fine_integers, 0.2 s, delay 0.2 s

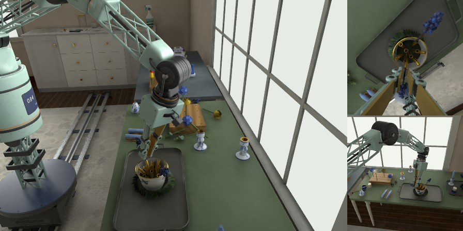R 777 -521 120, -31 14 -94, -75 -65 15, 17. Base. Camera 849 -1296 689, 4 88 -48, 100 -6 -3
77655,-52124,12000,27927,-13120,-5436,1699,0,0,0

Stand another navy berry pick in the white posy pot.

78725,-52533,15157,27928,-13120,-5434,1700,-2,-17,0
